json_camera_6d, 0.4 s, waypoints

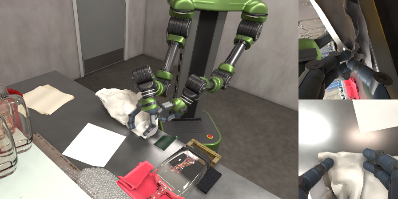R -44 128 938, -35 91 20, -85 -40 34, 48, tips 0 -33 145, 12 32 146, -12 32 147. L 33 79 970, -89 39 -22, 27 86 44, 0, tips 0 4 146, 12 -5 147, -12 -5 148. Camera 1403, 7 -83 -55
{"right": {"position": [-0.044, 0.128, 0.938], "rotation": [-0.394, 0.055, -0.917, -0.851, -0.400, 0.341], "gripper": 0.048, "thumb": [0.000, -0.033, 0.145], "index": [0.012, 0.032, 0.146], "middle": [-0.012, 0.032, 0.147]}, "left": {"position": [0.033, 0.079, 0.970], "rotation": [-0.359, -0.333, 0.872, 0.270, 0.857, 0.438], "gripper": 0.000, "thumb": [0.000, 0.004, 0.146], "index": [0.012, -0.005, 0.147], "middle": [-0.012, -0.005, 0.148]}}

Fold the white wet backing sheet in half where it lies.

{"right": {"position": [-0.045, 0.130, 0.939], "rotation": [-0.392, 0.061, -0.918, -0.851, -0.402, 0.337], "gripper": 0.049, "thumb": [0.000, -0.034, 0.146], "index": [0.012, 0.032, 0.146], "middle": [-0.012, 0.032, 0.147]}, "left": {"position": [0.028, 0.097, 0.966], "rotation": [-0.343, -0.400, 0.850, 0.468, 0.712, 0.523], "gripper": 0.000, "thumb": [0.000, -0.016, 0.135], "index": [0.012, 0.012, 0.139], "middle": [-0.012, 0.012, 0.139]}}
